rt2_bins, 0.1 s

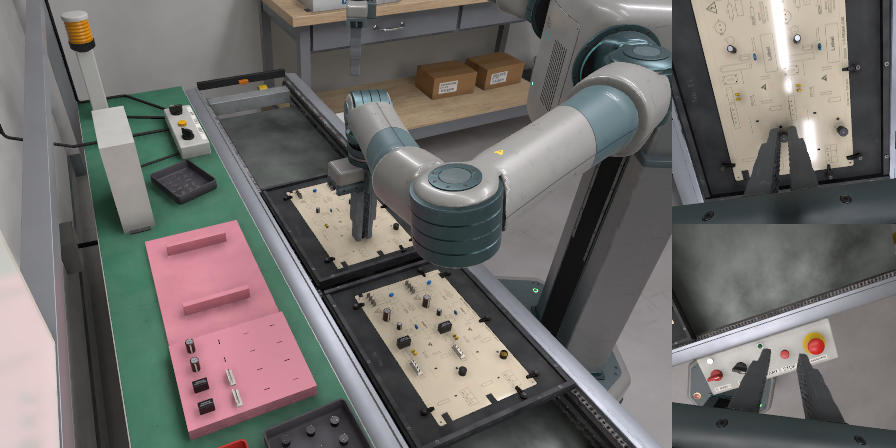R 516 -258 152, 0 0 -100, 2 -100 0, 36. L 482 219 6, 0 0 -100, -88 -48 0, 11. Base. Camera 491 1034 662, 4 -79 -62, -100 -6 1

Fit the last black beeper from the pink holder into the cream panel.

0 128 128 128 128 128 128 183 129 128 127 128 128 128 237 128 128 128
